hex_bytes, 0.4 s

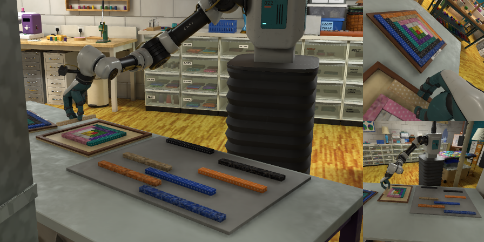R -364 420 1542, 10 99 -9, -75 14 64, 18, tips 15 29 124, 23 62 125, 6 62 125, -10 42 57, -22 41 52. Base. Camera 1316, 0 27 96, 100 0 0

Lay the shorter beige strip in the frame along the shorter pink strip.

82380E85E7FD7DC7E8F6A800800800800800800800800800800800800800800800800800800
